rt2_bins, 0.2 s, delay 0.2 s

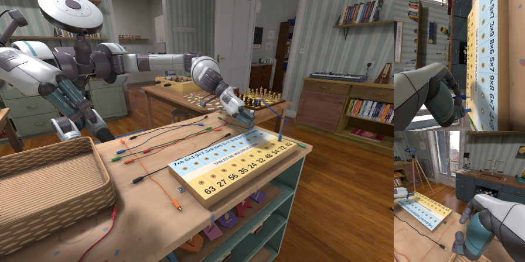R 763 -307 242, 0 48 -88, 100 -1 0, 11, tips 24 36 133, 26 81 135, 8 54 93. L 996 186 105, 64 42 -64, -60 80 -8, 0, tips 24 -44 133, 27 -70 135, 9 -56 78. Camera 1193 -467 372, -53 74 -41, 82 58 -2

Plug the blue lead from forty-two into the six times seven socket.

0 128 128 128 128 128 128 232 128 128 128 128 128 128 128 128 128 128 128 126 128 128 128 255 128 130 129 128 126 129 128 128 128
